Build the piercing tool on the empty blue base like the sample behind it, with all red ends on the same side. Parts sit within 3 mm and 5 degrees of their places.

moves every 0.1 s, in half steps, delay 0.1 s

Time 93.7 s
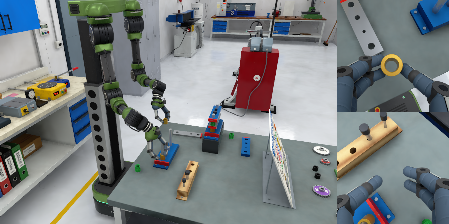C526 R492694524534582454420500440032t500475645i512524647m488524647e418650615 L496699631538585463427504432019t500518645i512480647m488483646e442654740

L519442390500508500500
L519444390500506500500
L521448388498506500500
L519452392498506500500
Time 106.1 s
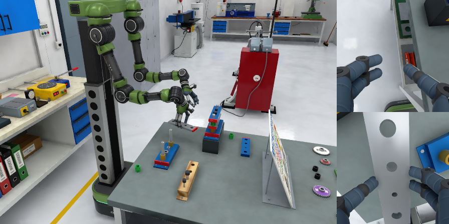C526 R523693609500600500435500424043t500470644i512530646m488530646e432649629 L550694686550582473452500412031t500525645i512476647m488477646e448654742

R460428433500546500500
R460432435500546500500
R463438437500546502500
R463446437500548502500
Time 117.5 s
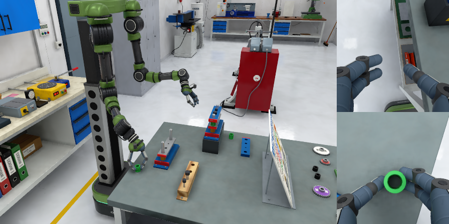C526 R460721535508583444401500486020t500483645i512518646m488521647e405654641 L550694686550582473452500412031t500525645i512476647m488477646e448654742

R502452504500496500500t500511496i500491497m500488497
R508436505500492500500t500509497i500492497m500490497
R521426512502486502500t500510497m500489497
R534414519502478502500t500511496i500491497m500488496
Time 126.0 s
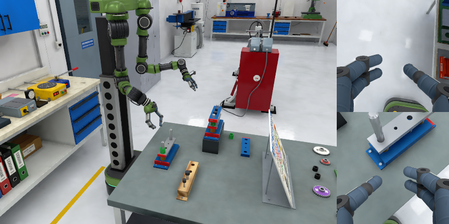C526 R483693603534582453420499440033t500475645i512524647m488525647e417653698 L557694768556582486477499403031t500525645i512476647m488477646e444653792

B512520474
B516525468
B519529462
B522532456
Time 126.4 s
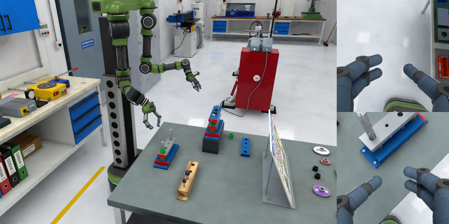C526 R480693605530582451415500447033t500475645i512524647m488525647e420653704 L566693763555582482470500405031t500525645i512476647m488477646e455653796

B524535450
B527539445
B530543440
B533546436
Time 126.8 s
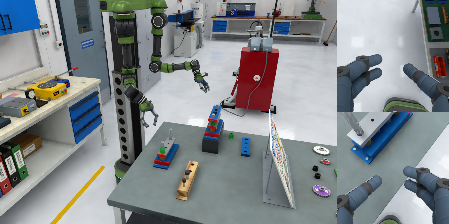C526 R473693608523582447408500460033t500475645i512524647m488525647e429653716 L582693752552582474456500410031t500525645i512476647m488477646e478653801

B535548432
B536551428
B538553425
B540555422
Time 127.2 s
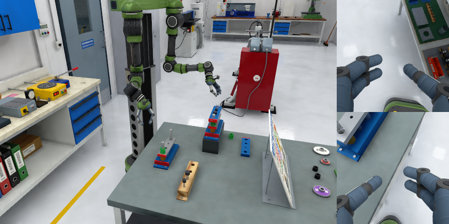C526 R465693615511582443402500480033t500475645i512524647m488525647e445653729 L602694733545582464438499421031t500525645i512476647m488477646e509653802

B541556420
B542557418
B543558418
B543559417
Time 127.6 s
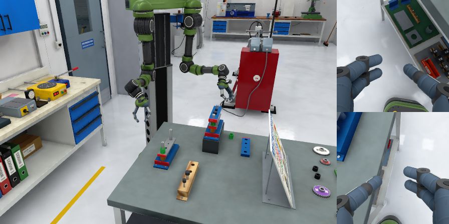C526 R457693624497582442400500505033t500475645i512524647m488525647e465653740 L619694705535582454421499439031t500525645i512476647m488477646e546653795

B542558417
B542558418
B542557419
B541556421
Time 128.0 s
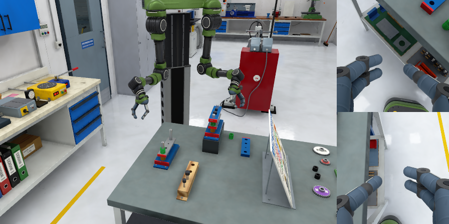C526 R453693636482582445405499530033t500475645i512524647m488525647e489653745 L629694673522582447408499461031t500525645i512476647m488477646e582653779

B539554423
B538552426
B536550429
B534548433
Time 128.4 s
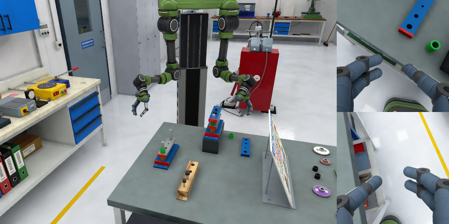C526 R451693647470582451414499552033t500475645i512524647m488525647e512653745 L631694641509582443401499484031t500525645i512476647m488477646e610653755

B531545437
B529541442
B526538447
B524534452
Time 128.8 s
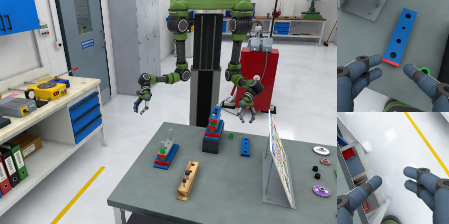C526 R451693657461582458426499567033t500475645i512524647m488525647e530653741 L627694616497582443400499503031t500525645i512476647m488477646e628653732

B521530458
B517526464
B514522470
B511517477
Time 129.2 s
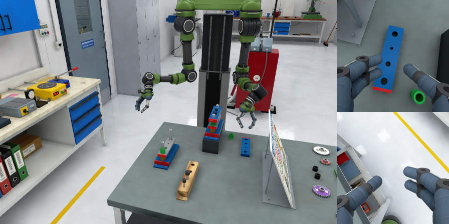C526 R452693663455582463436499577033t500475645i512524647m488525647e542653736 L621694599490582443401499517031t500525645i512476647m488477646e638653714

B508512484
B504507490
hold
hold
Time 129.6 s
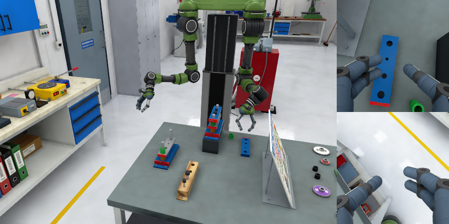C526 R453693665453582466440499580033t500475645i512524647m488525647e547653733 L618694592487582444402499522031t500525645i512476647m488477646e641653706

hold
hold
hold
hold
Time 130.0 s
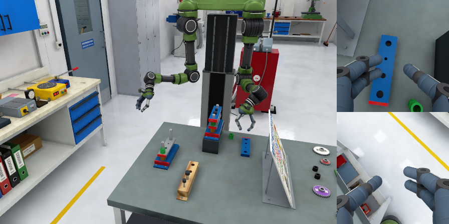C526 R452693666454582466440500580033t500475645i512524647m488525647e547653733 L617694593487582444402500522031t500525645i512476647m488477646e641653706

hold
hold
hold
L493506517502508498500t500505500i500495500m500494500
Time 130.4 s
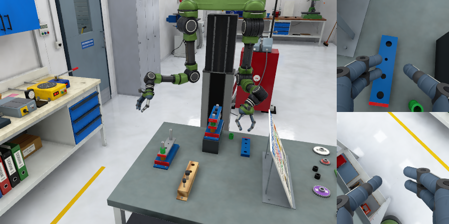C526 R453693666454582466440499580033t500475645i512524647m488525647e547653733 L618694593487582444402499522031t500525645i512476647m488477646e641653706

L485514533504518498500t500506500i500494500
L476524552506530496500m500494500
L471528565506538496500t500503500
L466532573508542495500
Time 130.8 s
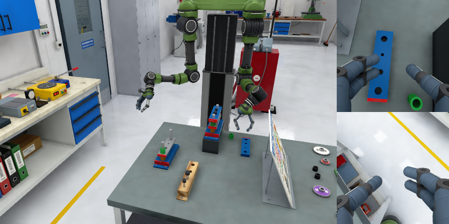C526 R453693666454582466440499580033t500475645i512524647m488525647e547653733 L615696597483583447405500531041t500530645i512471647m488471646e641653708

L464534575508544497500
L466534575506544499500
L468532571504542500500
L473526558502536500500
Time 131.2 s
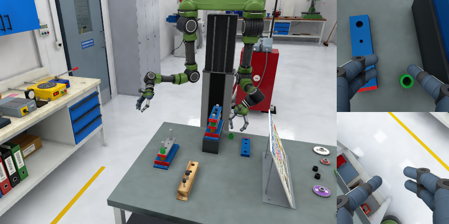C526 R453693666454582466440499580033t500475645i512524647m488525647e547653733 L609702609473585455416501554044t500531645i512470647m488470646e642652711

L480520544502528500500
L488510527
hold
hold
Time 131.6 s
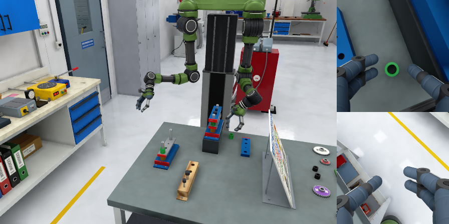C526 R453693666454582466440499580033t500475645i512524647m488525647e547653733 L605706618465586462426500568044t500531645i512470647m488470646e642652713

hold
hold
L502520500500500502500
L504540500t500496500i500505500m500504500
L504556500t500495500
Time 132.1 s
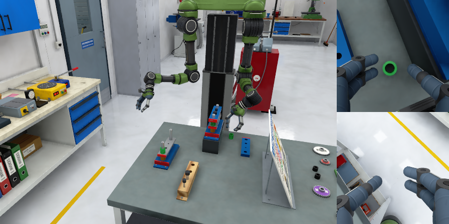C526 R453693666454582466440499580033t500475645i512524647m488525647e547653733 L604707618465586462427500568044t500531645i512470647m488470646e643652713

L502560500m500505500
L500558500t500497499i500503499
L500548502t500499500i500501500
L500532502
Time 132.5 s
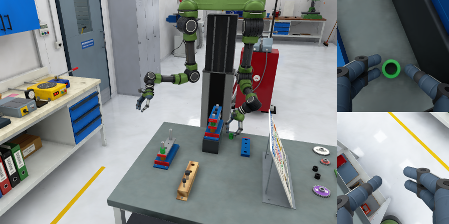C526 R453693666454582466440499580033t500475645i512524647m488525647e547653733 L605716618464586463427499568035t500526645i512474647m488474646e642652711

hold
L502504502
hold
hold
hold
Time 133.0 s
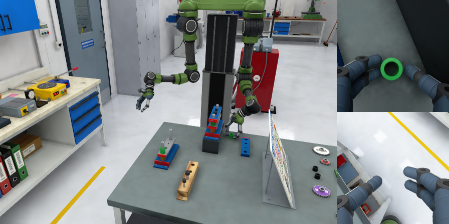C526 R453693666454582466440499580033t500475645i512524647m488525647e547653733 L605720618465586462427500568034t500526645i512475647m488475647e642653711

hold
Lm500499501
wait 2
L502502502t500496500i500506500m500505500
hold
Lt500496500m500505500
Lt500496500i500506500m500505500
Lt500496500i500506500m500505500
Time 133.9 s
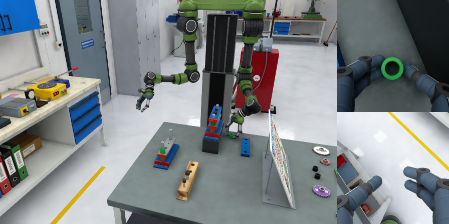C526 R453693666454582466440499580033t500475645i512524647m488525647e547653733 L605720618465586462427500568026t500522645i512480647m488478647e642652711

Lt500501500i500501500m500505500
Lt500501500i500500499m500505500
Lt500495499i500505498m500503499
Lt500488496i500510497m500506498
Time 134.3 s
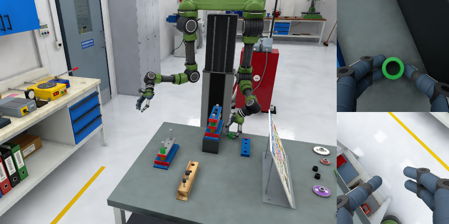C526 R453693666454582466440499580033t500475645i512524647m488525647e547653733 L605720618465586462427500568025t500523646i512481647m488481647e642652711

Lt500483494i500513496m500510496
L500490502t500484494i500514495m500511496
L500472502
L497456492t500488496i500512496m500508497
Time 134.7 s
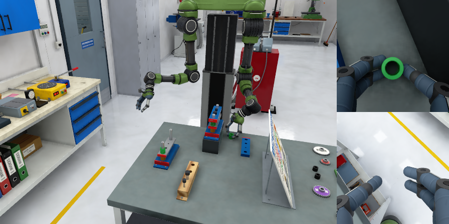C526 R453693666454582466440499580033t500475645i512524647m488525647e547653733 L605720618465586462427500568021t500520645i512482647m488482646e642653711

L494448476t500490497i500511497m500507498
L488448453500502500500
L484450425t500488496i500512496m500508497
L478450404t500486495i500514495m500510497
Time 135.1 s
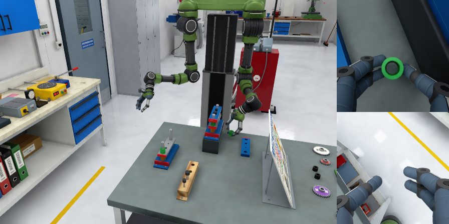C526 R453693666454582466440499580033t500475645i512524647m488525647e547653733 L604713615465586463427500568021t500520645i512482647m488482646e642653709

L475450390
L470450384t500485495
L468452382502500500500t500490497i500510497m500506498
L464452383
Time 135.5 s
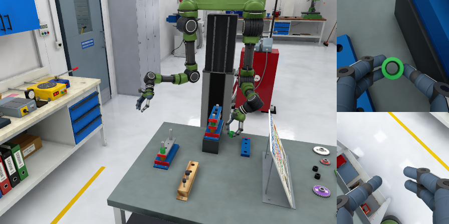C526 R453693666454582466440499580033t500475645i512524647m488525647e547653733 L600704597464586463427500569021t500520645i512482647m488482646e641654691

L460452385
L450452388
L441454395t500488496i500512496m500508497
L426454406500498500500t500487495i500513495m500509497
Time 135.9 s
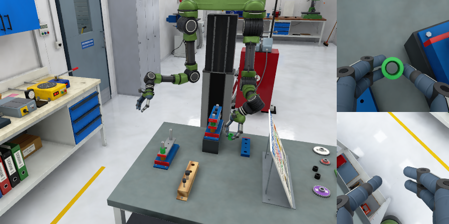C526 R453693666454582466440499580033t500475645i512524647m488525647e547653733 L593697576464586464428499569021t500520645i512482647m488482646e638651670

L409454423t500485495i500514495m500510497
L393456447
L383460474
L375466498
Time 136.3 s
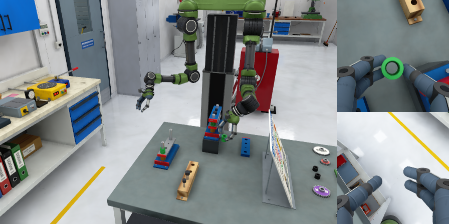C526 R453693666454582466440499580033t500475645i512524647m488525647e547653733 L578689562465587464427499568021t500520645i512482647m488482646e631644654

L373470519
L374474533t500490497i500511497m500507498
L377478542498500500500
L377480546
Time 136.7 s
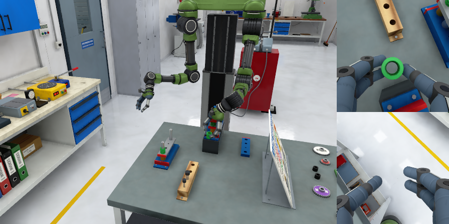C526 R453693666454582466440499580033t500475645i512524647m488525647e547653733 L556684563465587464427499568021t500520645i512482647m488482646e623641651

L380482552i500511496
L380484556500500500500
L382484558500500498500
L384486558
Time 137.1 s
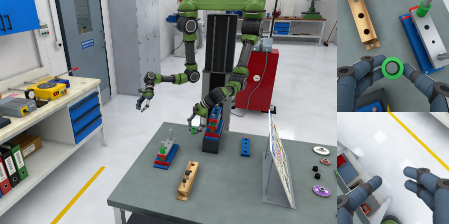C526 R452693666454582466440499580033t500475645i512524647m488525647e547653733 L535682571466587463427500568021t500520645i512482647m488482646e614639652

L392490555
L404492550498502500500
L419496545
L437500535
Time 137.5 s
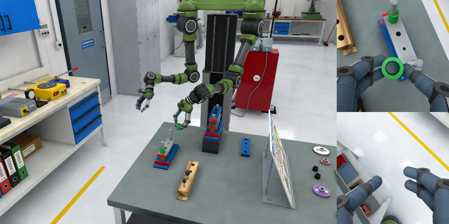C526 R452694666454582466440499580033t500475645i512524647m488525647e547653733 L516680580467587463427501568021t500520645i512482647m488482646e605636653

L454506526
L471508516
L487506509
hold
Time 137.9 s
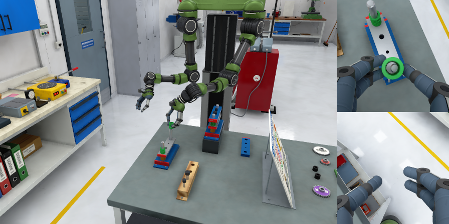C526 R452694666454582466440499580033t500475645i512524647m488525647e547653733 L506681585467587463427501569021t500520645i512482647m488482646e600634654

L502500504
hold
hold
hold
hold
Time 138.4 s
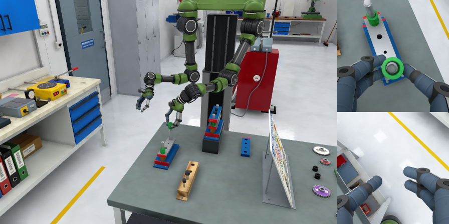C526 R452694666454582466440500580033t500475645i512524647m488525647e547653733 L505682585466587463427501569021t500520645i512482647m488482646e599634654

L504496502
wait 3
L504502502500500498500
L504508502
L504512502
L504514502
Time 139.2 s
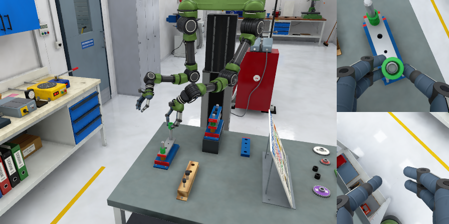C526 R452694666454582466440500580033t500475645i512524647m488525647e547653733 L506682585467587463427502569021t500520645i512482647m488482646e599634654

L502516502498500500500
L502516502
L502512502
hold
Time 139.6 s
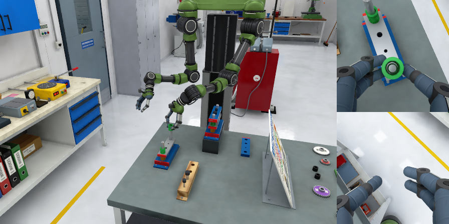C526 R452694666454582466440500580033t500475645i512524647m488525647e547653733 L506685585467587462427502569021t500520645i512482647m488482646e599634654

hold
hold
hold
L504522502
L504546502
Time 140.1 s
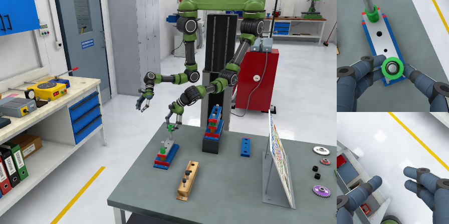C526 R452694666454582466440500580033t500475645i512524647m488525647e547653733 L506686585467587462427502569021t500520645i512482647m488482646e599634654

L504564502
L504566502
L502556502
L504542502
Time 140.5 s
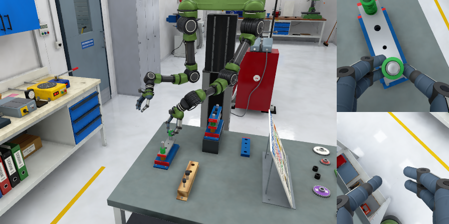C526 R452694666454582466440500580033t500475645i512524647m488525647e547653733 L506695586467587462427502569021t500520645i512482647m488482646e599633654

L502526502
L502514502
hold
hold
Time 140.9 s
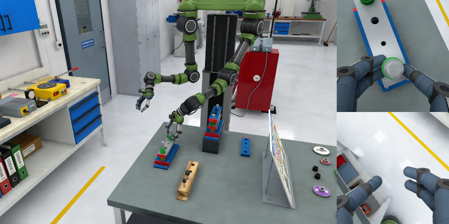C526 R452694666454582466440500580033t500475645i512524647m488525647e547653733 L506702586467587462427502569021t500520645i512482647m488482646e598632653

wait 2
Lt500495498i500505498m500503499
Lt500499500i500501500m500501500
Lt500502500i500499500m500498500
Lt500503500i500497500m500497500
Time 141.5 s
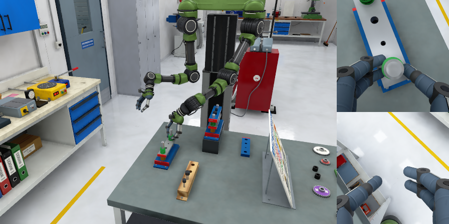C526 R452694666454582466440500580033t500475645i512524647m488525647e547653733 L506702586467587462427502569023t500521646i512481647m488481647e598632653

Lt500504500i500496500m500496500
Lt500504500i500494500m500495500
Lt500502500i500496499
hold
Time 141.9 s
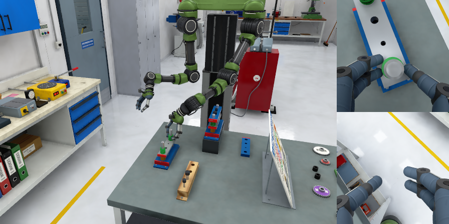C526 R452694666454582466440500580033t500475645i512524647m488525647e547653733 L506702586467587462427502569031t500525646i512476647m488477647e598632653

hold
hold
L504476502t500502500i500498500m500498500
L504450502
L504428500
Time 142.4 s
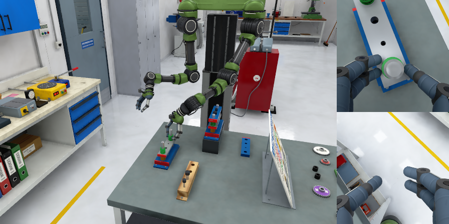C526 R452694666454582466440500580033t500475645i512524647m488525647e547653733 L506701586467587462427502569034t500526646i512475646m488475647e598632653

L504420500
L508424497500506498500
L515432493498512494500t500504500i500496500m500496500
L527448482495522488500t500512500i500488500m500488500
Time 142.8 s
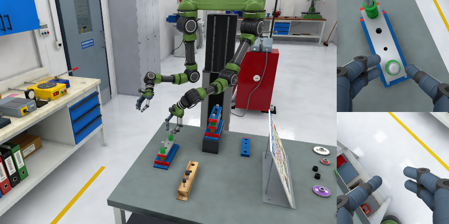C526 R452694666454582466440500580033t500475645i512524647m488525647e547653733 L506689585467587463428503569037t500527646i512473646m488474647e599634654

L538462473493532485500t500513500i500487500m500487500
L543474466492538481500
L547480466492540481500
L549486466492542481500
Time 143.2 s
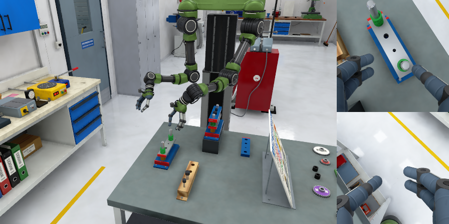C526 R452694666454582466440500580033t500475645i512524647m488525647e547653733 L511682581468588465441511580060t500539646i512462647m488462647e599631650

L551488466492542481500
L553490463492542481500
L555492463491542483500
L555494463491542483500
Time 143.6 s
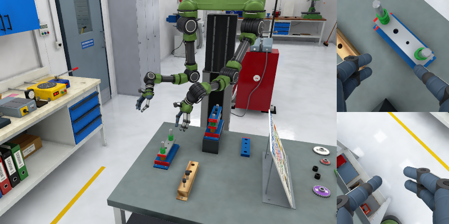C526 R452694666454582466440500580033t500475645i512524647m488525647e547653733 L520680575470590468464520591063t500541646i512460646m488461647e598626643

L557498463491542483500
L559498463491540483500
L561500465491540483500
L563502465491542483500
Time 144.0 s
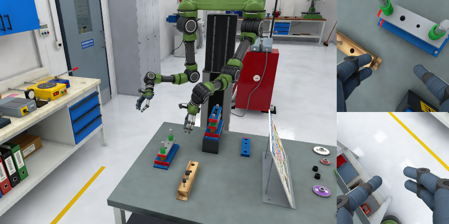C526 R452694666454582466440500580033t500475645i512524647m488525647e547653733 L529680568471591470490528595063t500541646i512460646m488461647e599622638

L565506464491542483500
L565506464491542483500
L567508466491542483500
L570510468491542483500
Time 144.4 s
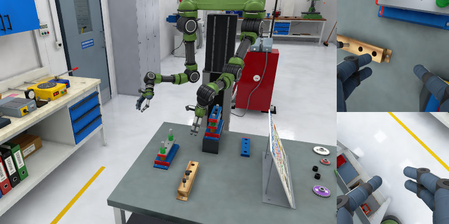C526 R452694666454582466440500580033t500475645i512524647m488525647e547653733 L540681562473592472517533593063t500541646i512460646m488461647e600618633

L574514472491542483500
L576516474493542483500
L576518478493542483500
L579520481493542483500
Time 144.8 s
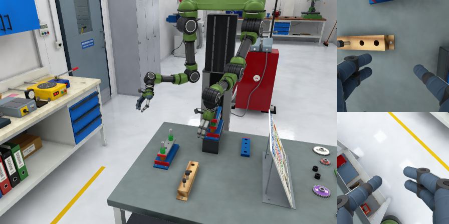C526 R452694666454582466440500580033t500475645i512524647m488525647e547653733 L551683556475593474543535583063t500541646i512460646m488461647e603617630

L581524485493542483500
L584526491493542483500
L586526495493542483500
L589528503493542483500
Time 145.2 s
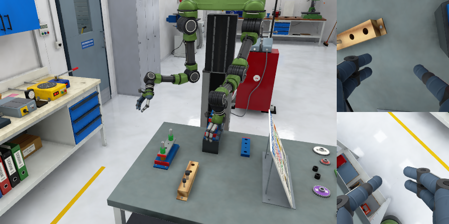C526 R452694666454582466440499580033t500475645i512524647m488525647e547653733 L565687553478594476565533568063t500541646i512460646m488461647e607620631

L589530509495542482500
L590532519496542482500
L589532527498542482500
L587532535500542482500
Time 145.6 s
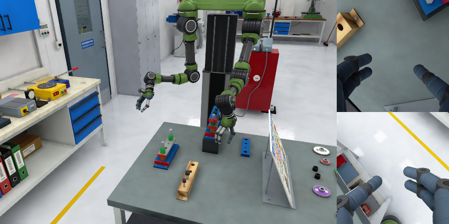C526 R453693666454582466440499580033t500475645i512524647m488525647e547653733 L580692554482596478583527548063t500541646i512460646m488461647e613628636

L586532543500542482500
L585532551502542482500
L583532557504544482500
L582528563507544483500
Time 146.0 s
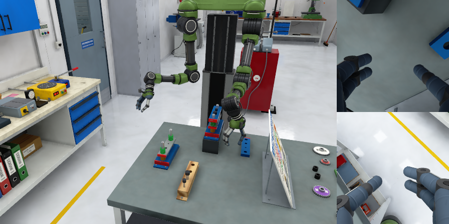C526 R453693666454582466440499580033t500475645i512524647m488525647e547653733 L595698561486597482595518525063t500541646i512460646m488461647e620637646

L576528570507542483500
L575524576509542485500
L571522578511542485500
L565520579513542487500
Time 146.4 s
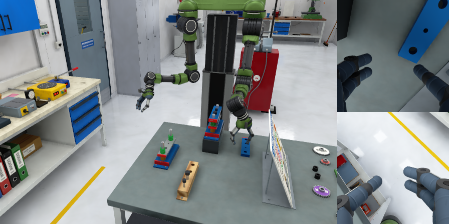C526 R453693666454582466440499580033t500475645i512524647m488525647e547653733 L608703572492599489600508501063t500541646i512460646m488461647e627646659

L559518577513538487500
L548514566511532489500
L534510551509524493500
L521506530506514496500
